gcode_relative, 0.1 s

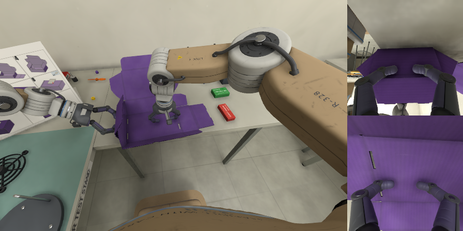R 464 -23 802, 16 2 -99, -8 100 1, 44, tips 0 -30 130, 0 30 130. L 442 170 857, 6 -75 -66, 100 8 0, 30, tips 0 23 130, 0 -23 131. Base. Head -9 50. Camera 104 -10 1274, 63 -10 -77, -15 -99 0

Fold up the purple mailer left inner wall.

T1 G91 G1 X0.0 Y0.0 Z0.0 A0.0 B0.0 C0.0 S54.8
T2 G91 G1 X0.3 Y-7.4 Z1.2 A0.0 B0.0 C0.0 S30.4
